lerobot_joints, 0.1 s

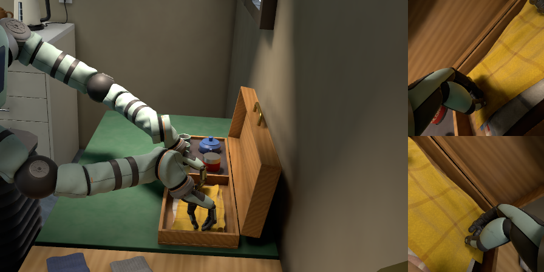R joints 59 26 -38 59 48 -69 55, 676 -168 808, 0 0 -100, 100 1 0, 6, tips 13 29 104, 17 49 105, 4 48 105. L joints 69 17 -59 56 47 -70 79, 654 32 807, 4 0 -100, -100 0 -4, 4, tips 13 -32 104, 18 -49 105, 3 -49 105. Torso joints 238. Base. Camera 630 -1145 1483, 3 92 -40, 100 0 8
{"right_j1.pos": 58.6, "right_j2.pos": 26.2, "right_j3.pos": -38.4, "right_j4.pos": 59.2, "right_j5.pos": 47.6, "right_j6.pos": -69.2, "right_j7.pos": 54.9, "right_grip.pos": 8, "right_thumb_x.pos": 13.2, "right_thumb_y.pos": 29.4, "right_thumb_z.pos": 104.3, "right_index_x.pos": 17.5, "right_index_y.pos": 49.0, "right_index_z.pos": 105.3, "right_middle_x.pos": 3.8, "right_middle_y.pos": 47.9, "right_middle_z.pos": 104.8, "left_j1.pos": 68.9, "left_j2.pos": 16.9, "left_j3.pos": -59.0, "left_j4.pos": 56.1, "left_j5.pos": 46.7, "left_j6.pos": -70.3, "left_j7.pos": 78.8, "left_grip.pos": 6, "left_thumb_x.pos": 13.3, "left_thumb_y.pos": -32.0, "left_thumb_z.pos": 103.7, "left_index_x.pos": 17.7, "left_index_y.pos": -49.2, "left_index_z.pos": 104.7, "left_middle_x.pos": 3.4, "left_middle_y.pos": -49.0, "left_middle_z.pos": 105.1, "t1.pos": 237.7, "forward.pos": 0.0, "left.pos": 0.0, "turn_left.pos": 0.0}

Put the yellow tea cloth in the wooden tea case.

{"right_j1.pos": 58.6, "right_j2.pos": 26.2, "right_j3.pos": -38.4, "right_j4.pos": 59.1, "right_j5.pos": 47.5, "right_j6.pos": -69.1, "right_j7.pos": 54.9, "right_grip.pos": 17, "right_thumb_x.pos": 12.7, "right_thumb_y.pos": 23.4, "right_thumb_z.pos": 104.8, "right_index_x.pos": 17.5, "right_index_y.pos": 55.0, "right_index_z.pos": 105.8, "right_middle_x.pos": 3.8, "right_middle_y.pos": 54.9, "right_middle_z.pos": 105.3, "left_j1.pos": 68.8, "left_j2.pos": 16.8, "left_j3.pos": -59.1, "left_j4.pos": 56.0, "left_j5.pos": 46.6, "left_j6.pos": -70.1, "left_j7.pos": 78.7, "left_grip.pos": 18, "left_thumb_x.pos": 12.3, "left_thumb_y.pos": -23.0, "left_thumb_z.pos": 104.7, "left_index_x.pos": 17.7, "left_index_y.pos": -55.2, "left_index_z.pos": 105.7, "left_middle_x.pos": 3.4, "left_middle_y.pos": -55.0, "left_middle_z.pos": 105.6, "t1.pos": 237.6, "forward.pos": 0.0, "left.pos": 0.0, "turn_left.pos": 0.0}
